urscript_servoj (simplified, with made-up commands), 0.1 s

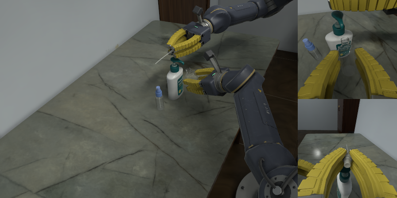R joints 24 39 -45 116 -147 23 0, 586 -63 967, 64 76 -14, 77 -64 0, 4. L joints 39 31 -82 119 9 -58 -98, 511 -41 858, 65 -61 -46, -63 -77 13, 36. Camera 458 677 1410, 23 -72 -66, -97 -21 -12
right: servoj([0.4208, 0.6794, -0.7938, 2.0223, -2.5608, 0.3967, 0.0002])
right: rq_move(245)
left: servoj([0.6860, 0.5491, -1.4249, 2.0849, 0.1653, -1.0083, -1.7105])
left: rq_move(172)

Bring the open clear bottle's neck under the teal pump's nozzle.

right: servoj([0.4159, 0.6785, -0.8015, 2.0091, -2.5528, 0.3779, -0.0062])
right: rq_move(254)
left: servoj([0.7037, 0.5343, -1.4256, 2.0525, 0.1739, -0.9890, -1.7153])
left: rq_move(247)
